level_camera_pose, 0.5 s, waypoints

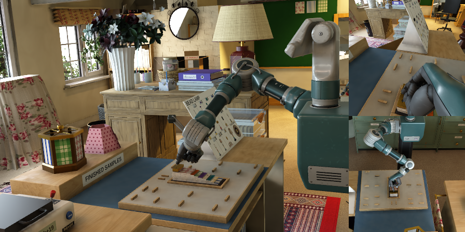R -14 505 1512, -52 81 27, 46 0 89, 0, tips 21 44 80, 17 48 125, 6 44 75, -10 40 66, -22 38 60. Camera 597, -1 21 98, 100 6 0
R497626628448581527546500589000t500500500i500500500m500500500r500500500l500500500

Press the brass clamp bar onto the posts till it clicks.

R497629628i500500501
